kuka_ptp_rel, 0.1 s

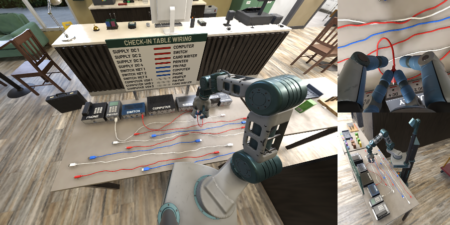R joints 37 -72 21 106 -2 55 -18, 492 112 94, -4 -1 -100, 59 81 -3, 23, tips 0 -28 157, 29 0 157, 0 13 159, -14 0 159. Torso joints 578. Base. Head 16 54. Camera 10 183 721, 57 16 -81, 28 -96 0

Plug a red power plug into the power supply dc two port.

PTP_REL {A1 -1.43, A2 -0.14, A3 2.08, A4 -0.68, A5 0.29, A6 -1.13, A7 -2.69}
GRIP(7.6)
